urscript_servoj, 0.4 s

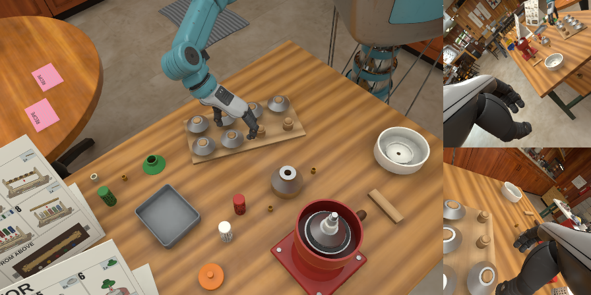R joints -18 64 30 77 104 -80 -82, 330 -565 99, 1 0 -100, 60 80 1, 71, tips 15 4 124, 24 89 125, 7 90 125. L joints 103 66 -79 104 110 -71 -22, 475 262 336, 0 0 -100, -50 87 0, 28, tips 15 -26 124, 24 -68 125, 6 -68 125. Torso joints 315. Base. Camera 863 -625 788, -57 2 -82, 17 98 -10
servoj([-0.3149, 1.1237, 0.5251, 1.3429, 1.8131, -1.3993, -1.4340]) # right
rq_move(67) # right
set_thumb([0.015, 0.004, 0.124]) # right
set_index([0.024, 0.089, 0.125]) # right
set_middle([0.007, 0.090, 0.125]) # right
servoj([1.7900, 1.1554, -1.3736, 1.8101, 1.9194, -1.2376, -0.3786]) # left
rq_move(182) # left
set_thumb([0.015, -0.026, 0.124]) # left
set_index([0.024, -0.068, 0.125]) # left
set_middle([0.006, -0.068, 0.125]) # left
set_torso([0.315])
set_base([0.000, 0.000, 0.0000])

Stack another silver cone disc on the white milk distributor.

servoj([-0.3316, 1.0974, 0.5264, 1.2912, 1.8054, -1.4361, -1.5452]) # right
rq_move(66) # right
set_index([0.024, 0.090, 0.125]) # right
set_middle([0.006, 0.090, 0.125]) # right
set_base([0.000, 0.000, 0.0002])
